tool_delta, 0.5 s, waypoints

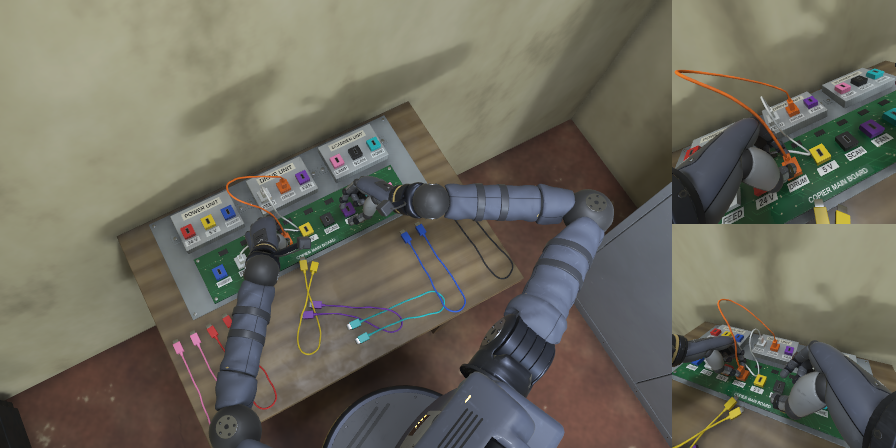R 62 1333 527, -50 83 -26, -47 -1 88, 14, tips 15 26 125, 15 67 125, 6 43 74, -10 40 66, -21 39 60. L -86 1434 507, 32 93 20, 42 5 -91, 3, tips 17 -34 124, 16 -59 125, 6 -45 62, -10 -43 56, -22 -42 51. Base. Camera 1489, 2 94 35, 100 -3 0

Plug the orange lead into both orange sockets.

R500501500500500500499t500500500i501500500m500500500r500501499l500500500 L494503512498500499497t504467484i507533482m500500500r500500500l500500500 B500500500
